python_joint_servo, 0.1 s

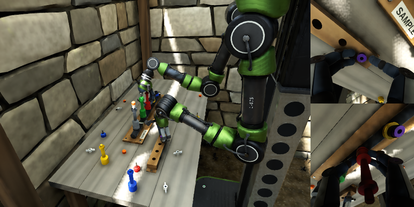R joints -4 9 108 28 -91 136, 535 -144 891, -3 -5 -100, -58 -81 5, 23, tips 0 -19 143, 12 21 146, -12 21 146. L joints -18 -15 122 24 -75 142, 385 79 830, 0 0 -100, 56 -83 0, 29, tips 0 23 129, 12 -23 131, -12 -23 131. Torso joints 620. Base. Camera 177 835 1476, 26 -83 -50, -96 -27 -5
right.servo_j([-0.069, 0.160, 1.880, 0.481, -1.589, 2.381])
right.gripper.move(0.023)
right.move_thumb(0.000, -0.019, 0.143)
right.move_index(0.012, 0.021, 0.146)
right.move_middle(-0.012, 0.021, 0.146)
left.servo_j([-0.306, -0.263, 2.132, 0.425, -1.312, 2.483])
left.gripper.move(0.029)
left.move_thumb(0.000, 0.023, 0.129)
left.move_index(0.012, -0.023, 0.131)
left.move_middle(-0.012, -0.023, 0.131)
torso.move(0.620)
base.move(0.000, 0.000, 0.000)

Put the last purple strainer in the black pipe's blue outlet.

right.servo_j([-0.066, 0.159, 1.885, 0.483, -1.591, 2.380])
right.gripper.move(0.007)
right.move_thumb(0.000, 0.005, 0.132)
right.move_index(0.012, 0.000, 0.138)
right.move_middle(-0.012, 0.001, 0.138)
left.servo_j([-0.307, -0.264, 2.128, 0.420, -1.309, 2.484])
left.gripper.move(0.030)
left.move_thumb(0.000, 0.022, 0.130)
left.move_index(0.012, -0.020, 0.131)
left.move_middle(-0.012, -0.020, 0.130)
